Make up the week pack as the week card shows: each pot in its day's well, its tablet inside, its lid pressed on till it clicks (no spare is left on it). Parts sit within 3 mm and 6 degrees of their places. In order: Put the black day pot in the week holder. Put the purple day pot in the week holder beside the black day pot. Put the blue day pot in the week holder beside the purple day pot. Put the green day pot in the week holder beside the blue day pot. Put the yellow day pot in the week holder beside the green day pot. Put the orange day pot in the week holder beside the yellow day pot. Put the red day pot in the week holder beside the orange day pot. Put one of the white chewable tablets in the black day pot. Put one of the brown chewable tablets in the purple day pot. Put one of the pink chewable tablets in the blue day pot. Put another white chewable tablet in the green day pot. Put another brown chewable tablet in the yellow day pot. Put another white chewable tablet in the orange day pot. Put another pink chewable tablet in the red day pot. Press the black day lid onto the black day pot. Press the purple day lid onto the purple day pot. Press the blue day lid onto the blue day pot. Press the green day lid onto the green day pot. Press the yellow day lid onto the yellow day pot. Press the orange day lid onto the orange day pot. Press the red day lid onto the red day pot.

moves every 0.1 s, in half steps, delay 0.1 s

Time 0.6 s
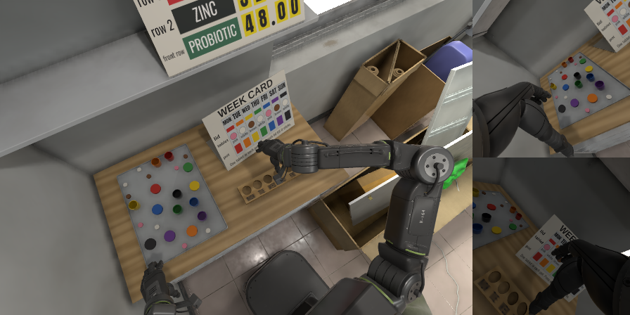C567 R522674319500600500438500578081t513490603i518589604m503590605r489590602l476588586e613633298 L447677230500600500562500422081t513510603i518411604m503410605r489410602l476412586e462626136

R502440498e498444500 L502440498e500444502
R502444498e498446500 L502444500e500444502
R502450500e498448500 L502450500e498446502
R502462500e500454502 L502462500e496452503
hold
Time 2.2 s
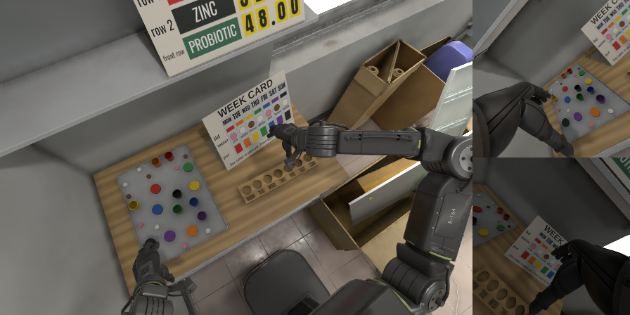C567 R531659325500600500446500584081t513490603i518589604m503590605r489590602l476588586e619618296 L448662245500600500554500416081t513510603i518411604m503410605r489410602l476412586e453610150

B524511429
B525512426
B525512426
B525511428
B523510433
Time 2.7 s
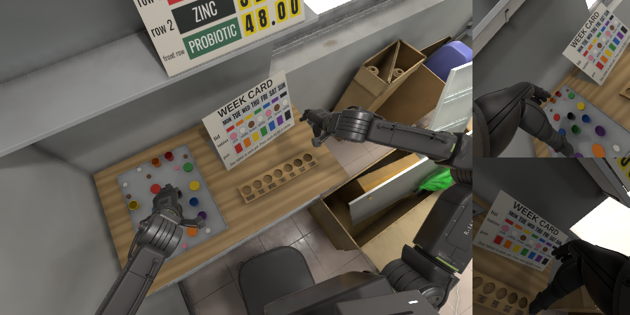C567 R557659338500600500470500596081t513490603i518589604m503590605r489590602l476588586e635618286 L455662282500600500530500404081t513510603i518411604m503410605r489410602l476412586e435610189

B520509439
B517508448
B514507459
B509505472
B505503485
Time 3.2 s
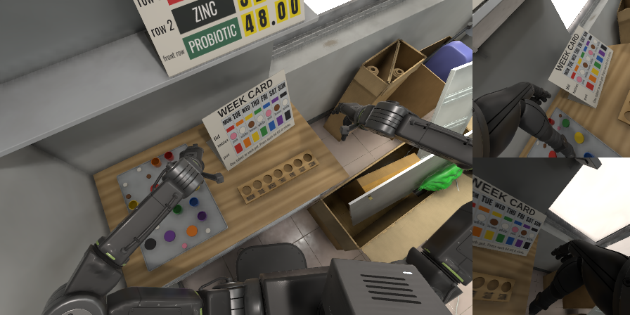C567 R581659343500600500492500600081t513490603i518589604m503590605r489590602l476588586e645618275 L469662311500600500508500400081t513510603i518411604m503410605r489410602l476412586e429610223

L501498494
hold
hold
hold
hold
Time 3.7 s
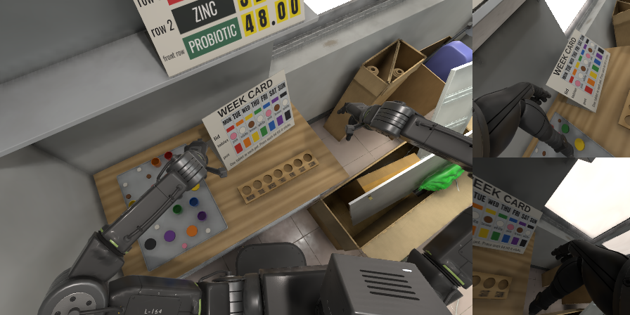C567 R583659343500600500494500600081t513490603i518589604m503590605r489590602l476588586e646618274 L471662313500600500506500400081t513510603i518411604m503410605r489410602l476412586e429610228

hold
Lr500501500
Li501500500m501500500r500517501l501507503
Li502500500r501544490l503531505
Lm502500500r502554464l506551489
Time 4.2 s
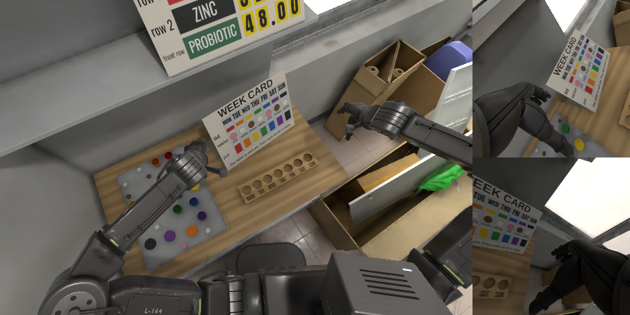C567 R583659343500600500494500600081t513490603i518589604m503590605r489590602l476588586e646618274 L471662313500600500506500400081t513510603i518411604m504410605r489414603l477414587e429610228

Lr502538456l505546465
Ll504524460
Ll501504475
Ll500499491
R503498495 Lr500499496
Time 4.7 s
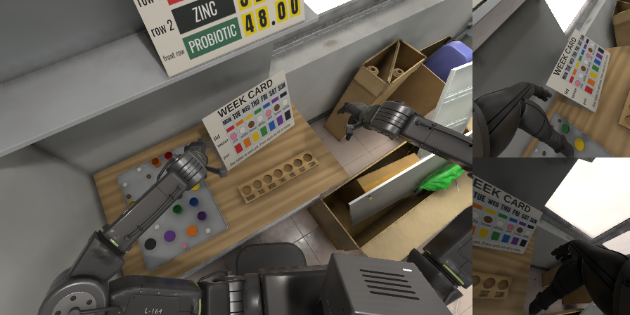C567 R583659343500600500494500600081t513490603i518589604m503590605r489590602l476588586e646618274 L471662313500600500506500400081t513511603i520411604m505410605r492467559l482467553e429610228

R518498485
R535498470 Ll500500499
R562498449
R586498431
R598500421
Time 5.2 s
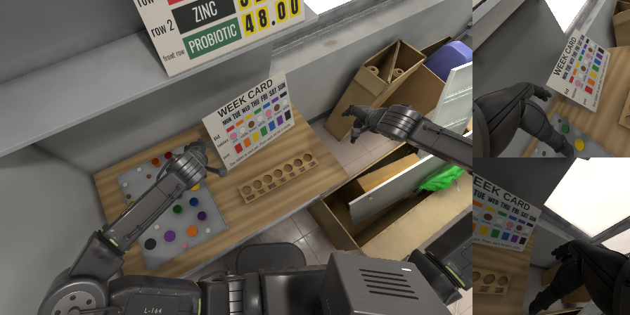C567 R588659339500600500494500600081t513490603i518589604m503590605r489590602l476588586e651620270 L471662314500600500506500400081t513511603i520411604m505410605r492466555l482467550e429610228

R603500416
R603500416
R600500418
R585500429e545562417
R567500442e529540430
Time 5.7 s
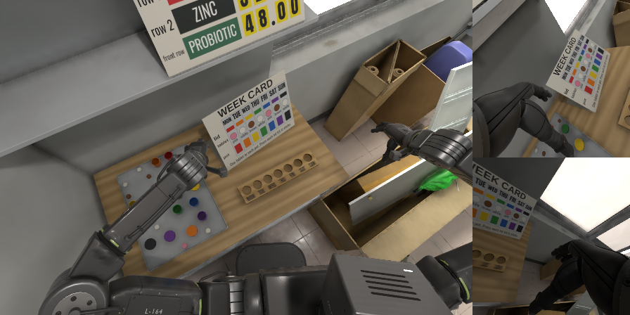C567 R609659323500600501494499600081t513490603i518589604m503590605r489590602l476588586e667634252 L471662313500600500506500400081t513511603i520411604m505410605r492466555l482467550e429610228

R540500463e515518455
Re507508479
hold
hold
hold
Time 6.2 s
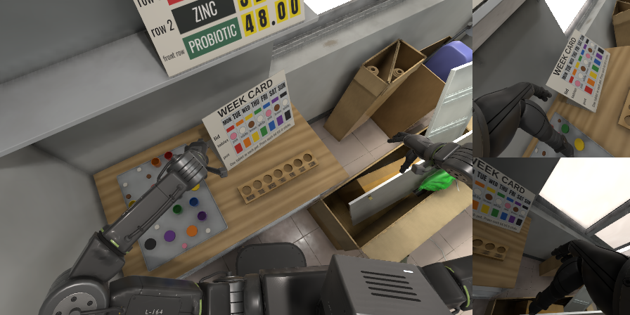C567 R618660316500600500494500600081t513490603i518589604m503590605r489590602l476588586e671640242 L471662313500600500506500400081t513511603i520411604m505410605r492466555l482467550e429610228

hold
hold
hold
R499496496
hold
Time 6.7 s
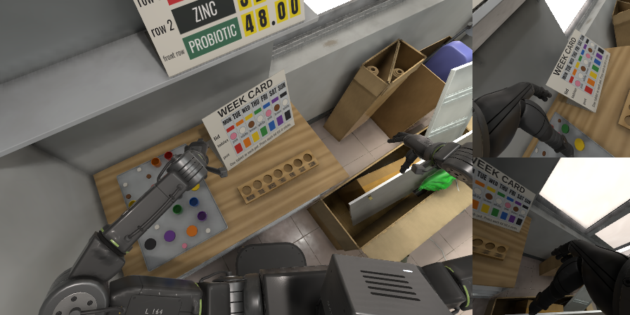C567 R618659315500600500494500600081t513490603i518589604m503590605r489590602l476588586e671639242 L471662313500600500506500400081t513511603i520411604m505410605r492466555l482467550e429611228

hold
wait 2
L495500497
L484500499502496500500
L464502500504494499500e493506485
L441506500506490499500e492510475
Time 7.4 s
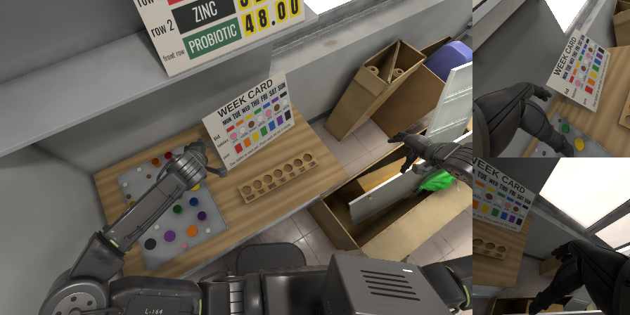C567 R618659315500600500494500600081t513490603i518589604m503590605r489590602l476588586e671639242 L470662313500600500506500400081t513511603i520411604m505410605r492466555l482467550e429611227

L421512499506486499500e486518466
L404520496508482499500e481528459
L391528492508482499500e478538455
L382540487508482499500e478544451
L380554484506482499500e476552451
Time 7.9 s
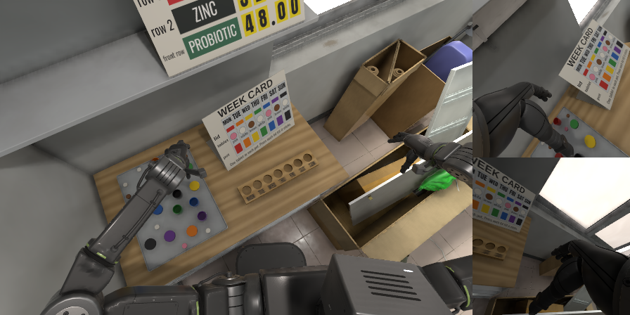C567 R618659315500600500494500600081t513490603i518589604m503590605r489590602l476588586e671639242 L454665314502600505516504401081t513511603i520411604m505410605r492466555l482467550e425616220

L383570479504482499500e476560455
L392588476502486498500e475568462
L407602475502490498500e476576468
L425614476500494498500e478578477
L446622481496500499500e478584490
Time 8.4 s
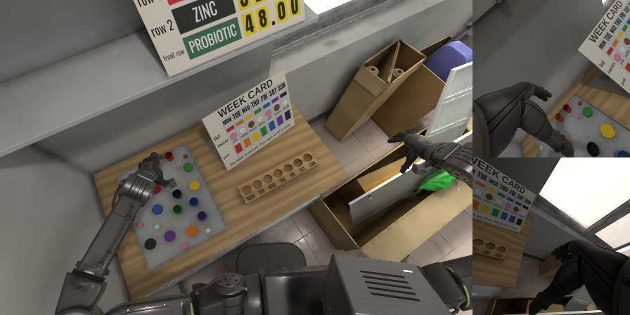C567 R618659315500600500494500600081t513490603i518589604m503590605r489590602l476588586e671639242 L431680310504600509527507404081t513511603i520411604m505410605r492466555l482467550e420629210

L465626486494506499500e481580497
L484624491494510501500e485574507
L499618494494514503500e488566514
L511608496495516505500e489562520
L518596497493518505500e492552524
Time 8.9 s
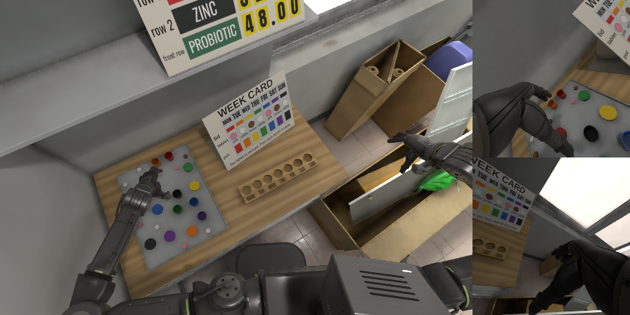C567 R618659315500600500494500600081t513490603i518589604m503590605r489590602l476588586e671639242 L423706307505600505523504403081t513511603i520411604m505410605r492466555l482467550e416645210

L520582499493518505500e492540524
L520568499495516507500e496528525
L518552499497514507500e495522521
L514538500497512505500e499516518
L510524498e500510512
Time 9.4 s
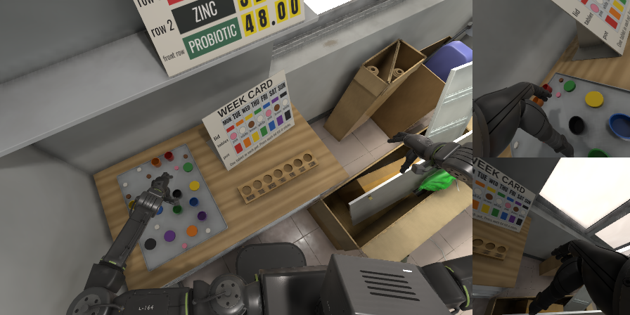C567 R618659315500600500494500600081t513490603i518589604m503590605r489590602l476588586e671639242 L427723307501600501511501401081t513511603i520411604m505410605r492466555l482467550e415653215

Le499504508
hold
hold
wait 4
L502496498
hold
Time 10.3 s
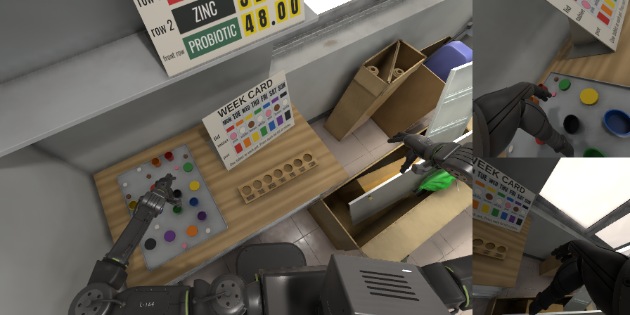C567 R618659315500600500494500600081t513490603i518589604m503590605r489590602l476588586e671639242 L428726307500600500508500400081t513511603i520411604m505410605r492466555l482467550e415654216

hold
hold
L500516498t500498501i500505501m500502500
L500532498t500493501i500511501m500508500
L500544498t500489501i500513501m500512500
L500548498t500488501i500505500m500512500
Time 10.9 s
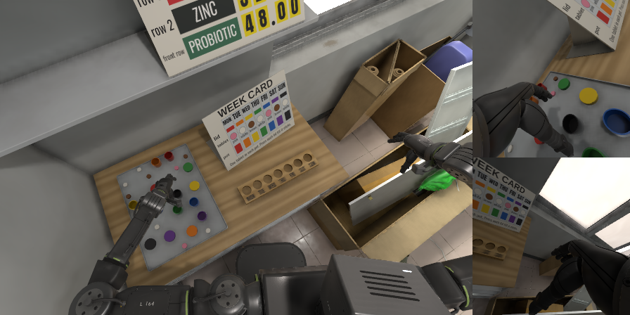C567 R618659315500600500494500600081t513490603i518589604m503590605r489590602l476588586e671639242 L428728307500600500508500400081t513508604i520416605m505413605r492466555l482467550e415654217

L502548498t500495500i500504500m500505500
L502546498t500496500m500504500
L501532496t500491500i500505500m500504500
Lt500498500i500501500m500502500
L500504498t500491500i500504500m500504500
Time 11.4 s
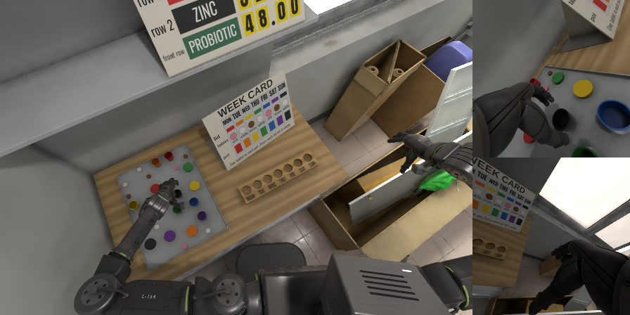C567 R618659315500600500494500600081t513490603i518589604m503590605r489590602l476588586e671639242 L428738307501600500508500400058t513496605i520425605m505425605r492466555l482467550e415657220

Lt500503500i500499500m500499500
hold
hold
L500516498t500494500i500506500m500507500
L502532498t500489500i500511500m500512500
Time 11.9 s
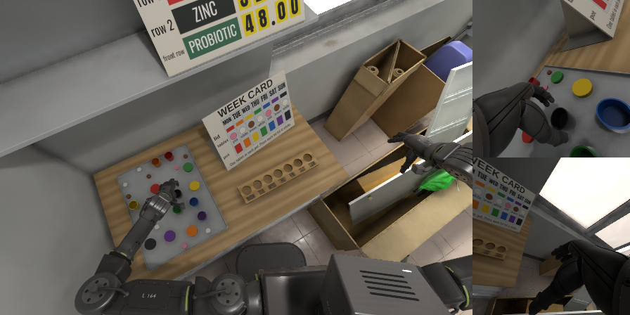C567 R618659315500600500494500600081t513490603i518589604m503590605r489590602l476588586e671640242 L428738307500600500508500400057t513495605i520426606m505426605r492466555l482467550e415657220

L502532498i500511500m500512500
L502522500t500490500i500510500
L500510500t500497500m500505500
Lt500499499i500501499m500501499
L500502498t501492498i500503499m500504499r500500499l500500499
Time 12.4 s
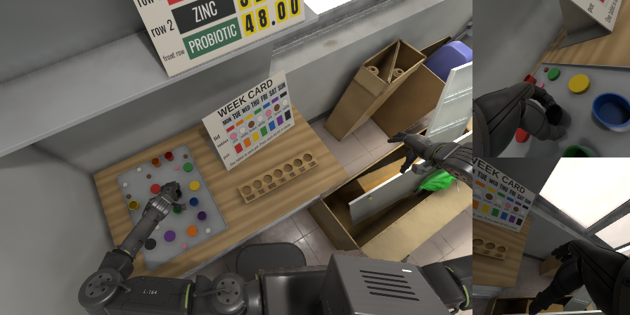C567 R618659315500600500494500600081t513490603i518589604m503590605r489590602l476588586e671639242 L428743307500600500508500400036t513486605i520438606m505438605r492466555l482467550e415659223

L500500498t501485497i499505499m500506498r500500497l500500498
L500494498t501485497i499506499
L504484499t501484497i499508499m500508498l501500498
L527462506r500500498l501500498
L555442515r500500498
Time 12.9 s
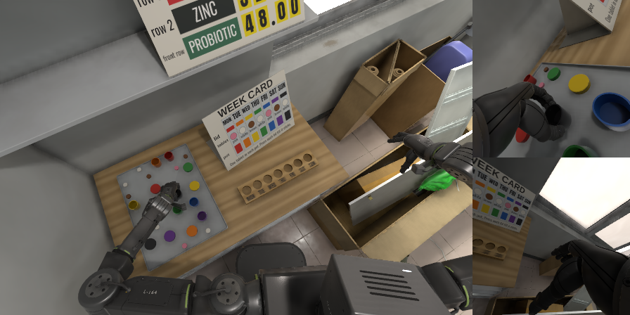C567 R618659315500600500494500600081t513490603i518589604m503590605r489590602l476588586e671639242 L428743307500600500508500400034t513485604i520438605m505438605r492466553l482467548e415659222

L589448523500502500500r500500498l500500498
L615470531
L630488535r500500498l500500498
L636496538
L636498538502502500500
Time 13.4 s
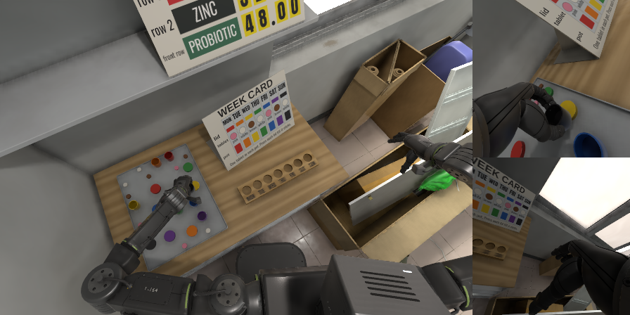C567 R618659315500600500494500600081t513490603i518589604m503590605r489590602l476588586e671639242 L446735312500600499507499400034t513485604i520438605m506439605r492466550l482467545e416661228

L636498536r500499498l500499499e528544595
L638498535e538544603
L638498535
L638498535500502500500
L636498536
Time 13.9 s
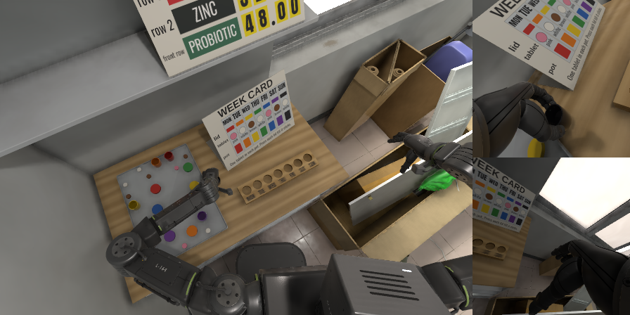C567 R618659315500600500494500600081t513490603i518589604m503590605r489590602l476588586e671640242 L474735321500600500507500400034t513485604i520438605m506439605r492466548l482466544e422670248

L636498536
L636498536r499499499l500499499e586538601
L638498535e596532597
L638498535502502500500e603518596
L638496535e610494597
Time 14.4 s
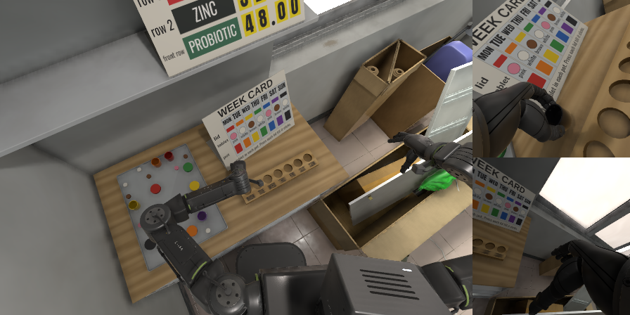C567 R618659315500600500494500600081t513490603i518589604m503590605r489590602l476588586e671640242 L503735329500600499506499400034t513485604i520438605m506439605r491465547l482465543e438679269

L636498536e616470596
L634496536e623448593
L634496536e629440582
L632496536502502500500e637452566
L632496536e638472548
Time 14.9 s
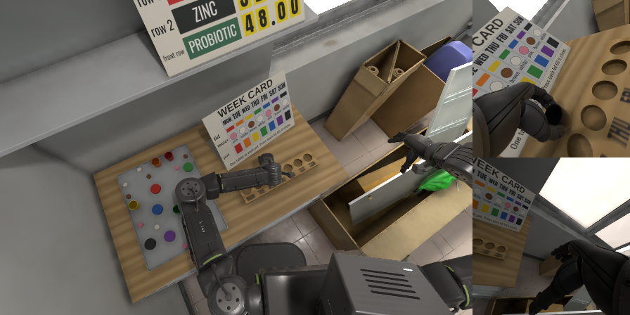C567 R618659315500600500494500600081t513490603i518589604m503590605r489590602l476588586e671640242 L532735337500600500505500400034t513485604i520438605m506439605r491465547l482465543e462673289

L634496536
L634496536
L636496536
L632498535e644538486
L612502528502502498500e628538478
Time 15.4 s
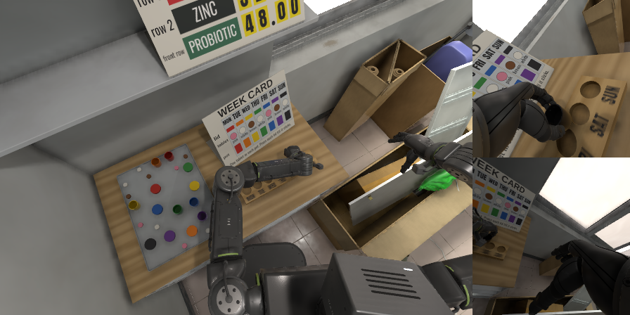C567 R618659315500600500494500600081t513490603i518589604m503590605r489590602l476588586e671640242 L560735345500600500504500400034t513485604i520438605m506439605r491465547l482465543e492671296

L587508520
L550508510
hold
L504502501
Lt500490499i500506499m499505499r500499500
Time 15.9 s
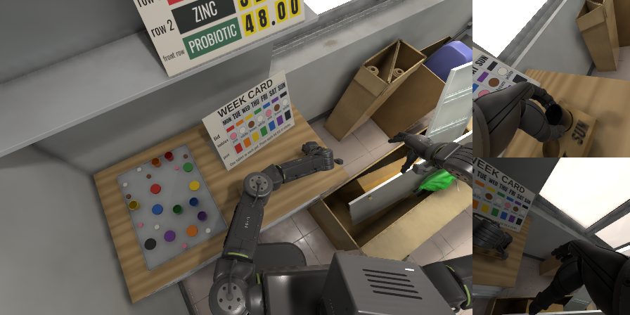C567 R618659315500600500494500600081t513490603i518589604m503590605r489590602l476588586e671639242 L577736350500600500503500400034t513485604i520438605m506439605r491465547l482465543e511676292

hold
hold
L497500496t501489498m500505499
L495502497
L494504499
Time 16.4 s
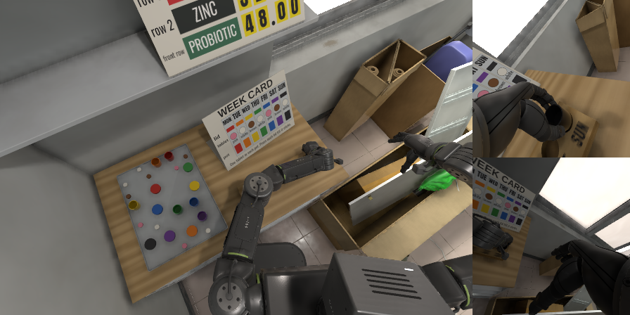C567 R618659315500600500494500600081t513490603i518589604m503590605r489590602l476588586e671639242 L577736350500600500503500400034t513485605i520439605m505439605r491464547l482465543e511676292

L494508499
L496510499
L497512496t501488498m500506498
L499512496i499507499e511516494
L499514496t501487498e511520492
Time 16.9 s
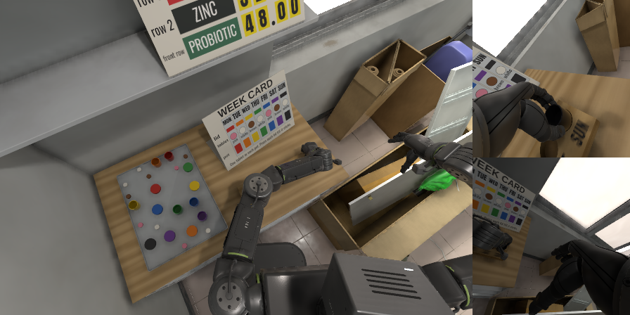C567 R618659315500600500494500600081t513490603i518589604m503590605r489590602l476588586e671639242 L577738350501600500503500400034t513485604i520438605m505438605r491464547l482465543e511677291

L498514498e509518492
L498512498500500502500e509514490
hold
hold
L497500496
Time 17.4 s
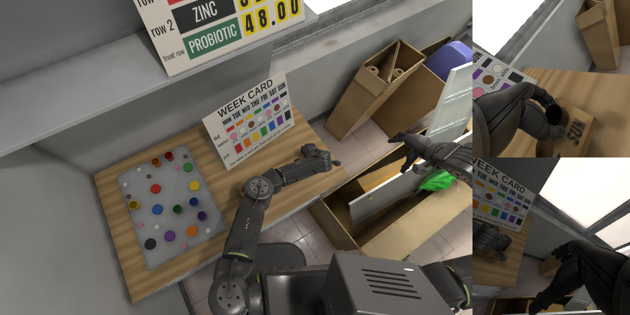C567 R618659315500600500494500600081t513490603i518589604m503590605r489590602l476588586e671639242 L577741350500600500503500400034t513485604i520439606m505439605r491464547l482465543e512681290

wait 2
L498498498t501489499i499506499m500505499
Lt500496500i500502500m500502500
Lt500501500i500499500m500499500
L498496498t500501500m500499500
L498494498t500502500i500498500m500498500
L498488498t500502500i500497500m500497500
L497470496t500505500i500494500m500495500r500500501l500500501
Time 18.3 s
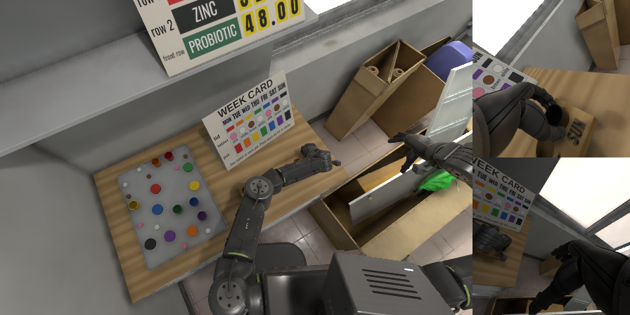C567 R618659315500600500494500600081t513490603i518589604m503590605r489590602l476588586e671639242 L577741350500600500504500400038t513487605i520437606m505437605r491464547l482465543e512681290

L495456495t500509500i500489500m500490500r500501504l500501503
L480460487t500507500m500491500r500501503l500501502
L459476476500502498500r500502505l501502504
L433490463r500500503l500500503e412494517
L410496450500504500500m500499500r500500503e390478519
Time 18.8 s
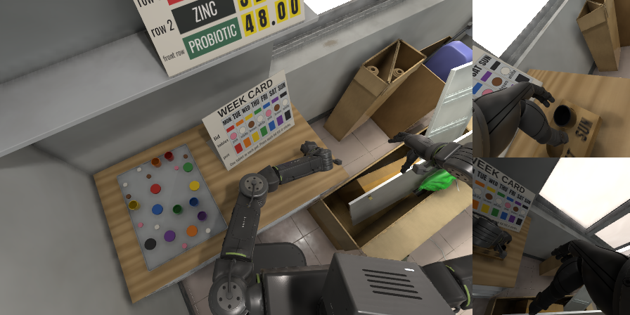C567 R618659315500600500494500600081t513490603i518589604m503590605r489590602l476588586e671639242 L574735349500600500503500400057t513496605i520426606m505426605r491465551l482466546e507679292

L392498439498504500500r500500502l500500501e377458517
L379502431498504500500l500500501e367468504
L372502428496504501500r500500502
L372502426496506501500
L372500426r500500501l501500501
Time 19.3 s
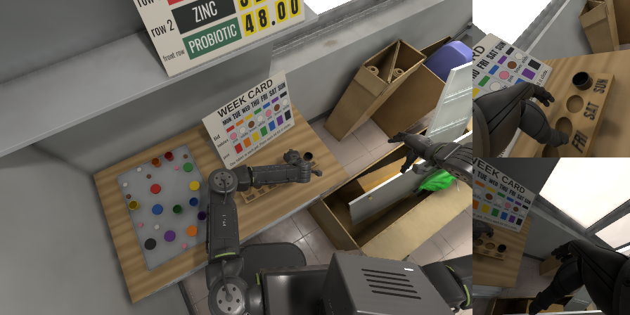C567 R618659315500600500494500600081t513490603i518589604m503590605r489590602l476588586e671640242 L553734337501600501500501400058t513496605i520425606m505426605r491466554l481466548e481674294

L372500426498506500500
L372500426e373486446
L372500426498506502500l500501501e378480438
L372500426e380478427
L372500426498506500500e381482411
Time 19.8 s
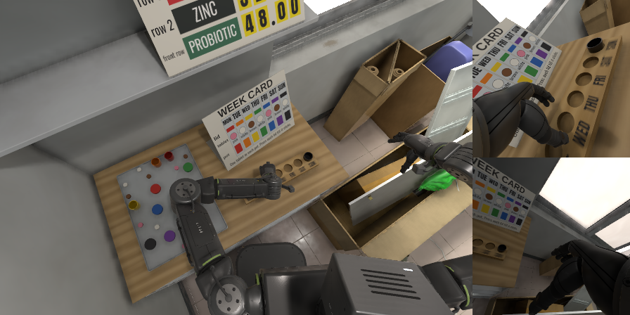C567 R618659315500600500494500600081t513490603i518589604m503590605r489590602l476588586e671640242 L527734322501600501497501400058t513496605i520425606m505426605r491466555l482466550e453672284

L372500426e388480399
L372500426498504500500e392474387
L374500426498504500500
L374500426498506500500
L374500428498506500500
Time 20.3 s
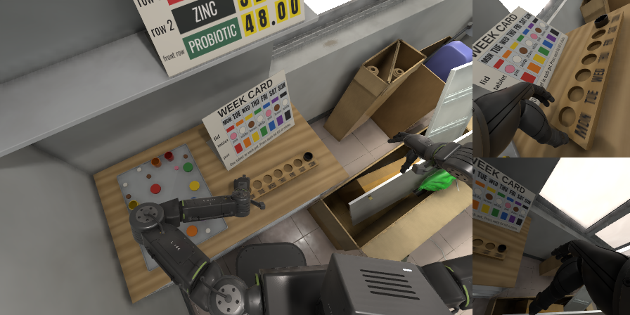C567 R618659315500600500494500600081t513490603i518589604m503590605r489590602l476588586e671640242 L501734308500600501493501400058t513496605i520425606m505426605r491466555l482467550e429667263

L374500428498506502500
L374500428
L376500428500504500500
L383500433500504500500
L394502439500504500500
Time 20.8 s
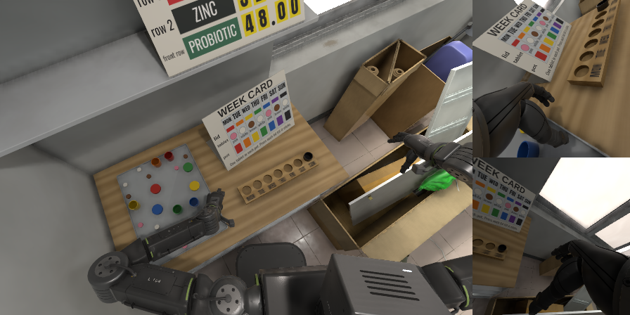C567 R618659315500600500494500600081t513490603i518589604m503590605r489590602l476588586e671640242 L475734293500600500489500401058t513496605i520425606m505426605r491466555l482467550e416660228

L414514450
L437526464500502500500
L464526478e507496468
hold
hold
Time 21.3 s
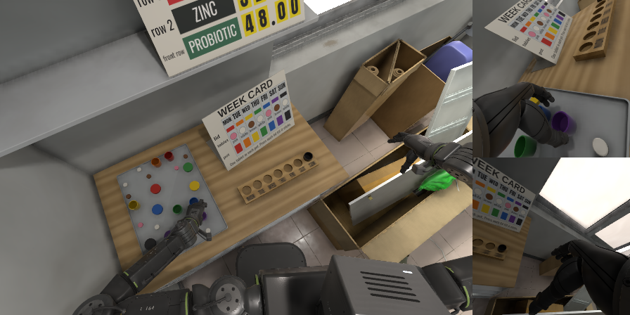C567 R618659315500600500494500600081t513490603i518589604m503590605r489590602l476588586e671639242 L458737283500600500487500401058t513496605i520425606m505426605r491466555l482467550e416655208

hold
hold
L500516498t500498500i500501500m500503500
L500532498t500493500i500507500m500508500
L500532498t500489500i500510500m500512500
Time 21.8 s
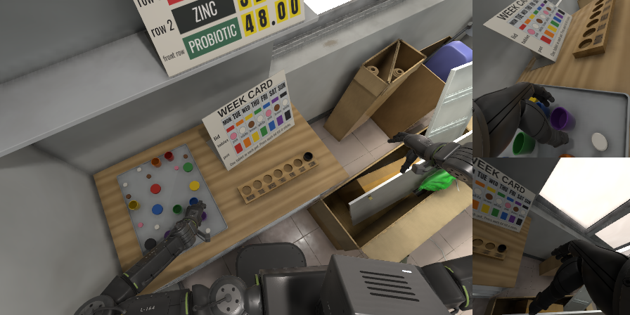C567 R618659315500600500494500600081t513490603i518589604m503590605r489590602l476588586e671639242 L457740283500600500487500401056t513495605i520426606m505427605r491466555l482467550e416656208

L500522498t500489500i500510500m500512500
Lt500490500i500510500m500505500
L502504498t500497500i500506500m500505500
Lt500499499i499502499m500502499
Lt501494499i499503499m500505499r500500499l501500499
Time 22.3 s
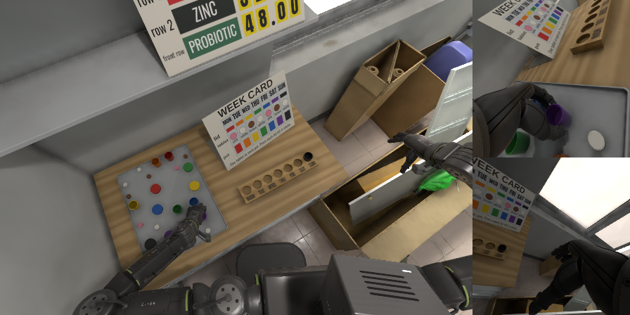C567 R618659315500600500494500600081t513490603i518589604m503590605r489590602l476588586e671640242 L457743283500600500487500401035t512486605i521438606m505438606r491466555l482467550e416657211

L500494500t501487498i499505499m500506498r500500497l501500498
L504484501t501489499i500504500m500504499
L524460512t501488498i500506499m500506499l501500498
L551442526r500500498l501500498
L583450545t500489498i499506499r500500498
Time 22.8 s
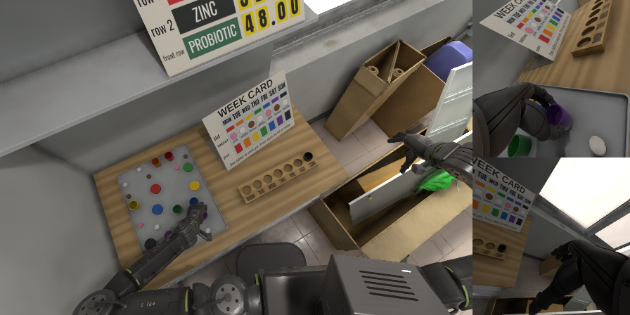C567 R618659315500600500494500600081t513490603i518589604m503590605r489590602l476588586e671640242 L459740284500600500487500401034t513485605i520438606m505439605r492466553l483467548e416657211

L607470559t500488498m500507498r500500498l500500498
L621488567500502500500t501487498i499506499r500500498l500500498e511528662
L627496570t501485497i499507498m500508497r500500498e530530677
L627498570t501484497r500500498l500500498e548528678
L629498567r500499498l500499498
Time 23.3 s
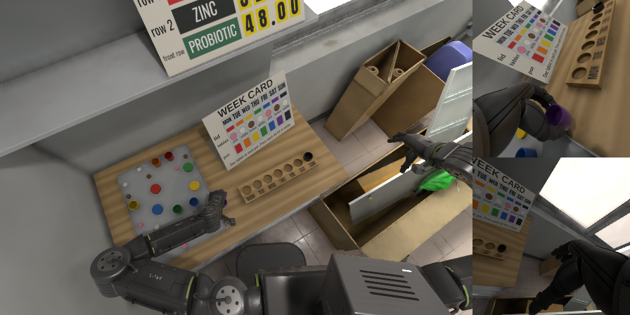C567 R618659316500600500494500600081t513490603i518589604m503590605r489590602l476588586e671639242 L482735297500600500486500401033t513485605i520439605m505440605r492466550l482467545e417661235

L629498567i499507499
L631496567
L631496567e604522635
L629498567r500499499l500499499e609520619
L627498570e615514606
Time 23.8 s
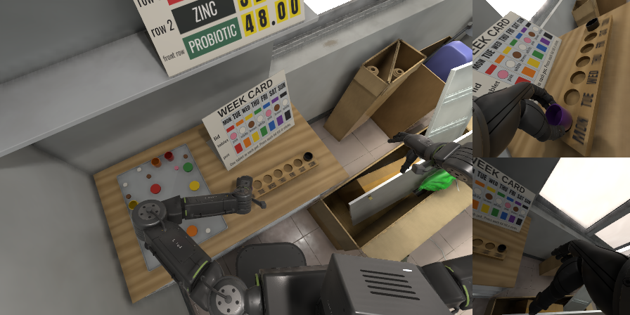C567 R618659315500600500494500600081t513490603i518589604m503590605r489590602l476588586e671640242 L509735312500600499486499401033t513485605i520439605m505440605r492465548l482466543e433667268

L627496570
L627496570
L627498568
L627498568502502500500e627510558
L625498568e630508547
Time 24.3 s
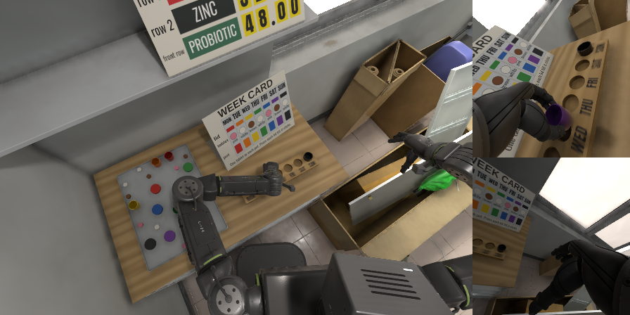C567 R618659315500600500494500600081t513490603i518589604m503590605r489590602l476588586e671640242 L536735327500600499486499401033t513485605i520439605m505440605r492464547l482465542e458671287

L625496570e632506536
L621498569e630510525
L603504558e616510515
L581506545
L547506528
